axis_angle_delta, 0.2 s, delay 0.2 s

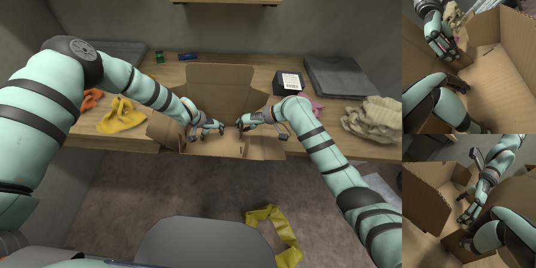R 514 -110 852, 13 17 -98, 12 97 19, 0, tips 12 32 104, 16 42 105, 4 43 105. L 500 6 815, 1 -1 -100, -43 90 -2, 74, tips 13 4 104, 18 -83 105, 4 -83 105. Base. Head 6 49. Camera 126 7 1373, 56 6 -83, 10 -100 -1

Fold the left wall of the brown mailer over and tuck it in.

right position: 0.6 -0.1 0.1; rotation: -0.10 0.99 -0.01 0.4; thumb: 1.0 2.7 -1.3; index: 0.0 -1.8 -0.9; middle: 0.0 -1.0 -0.5
left position: 0.0 0.1 0.3; rotation: 0.59 0.80 0.03 0.3; gripper: 8.0; thumb: 0.0 0.5 0.0; index: 0.0 -0.3 0.0; middle: 0.0 -0.3 0.0
base: 0.0 0.0 0.0
head: 0.1 -0.1
